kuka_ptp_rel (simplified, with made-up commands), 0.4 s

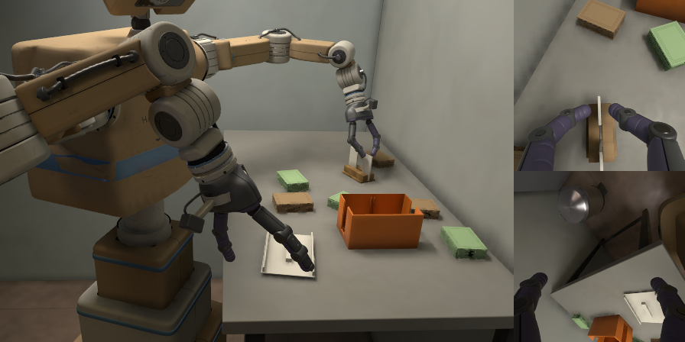R joints 111 67 -82 137 -84 3 3, 375 -311 177, 41 17 -90, -87 38 -33, 126, tips 0 -72 146, 0 72 147. L joints 100 65 -102 71 -61 25 145, 492 454 91, 35 -39 -85, -74 -67 0, 20, tips 0 19 146, 0 -18 147. Torso joints 438. Base. Camera 502 -837 533, -24 89 -38, 96 27 3

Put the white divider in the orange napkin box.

L: PTP_REL {A1 -2.10, A2 0.02, A3 0.17, A4 -0.03, A5 1.92, A6 -0.29, A7 -0.03}
L: GRIP(5.9)
L: SET_thumb({thumb_x 0.0, thumb_y -3.8, thumb_z 0.0})
L: SET_index({index_x 0.0, index_y 4.1, index_z 0.0})
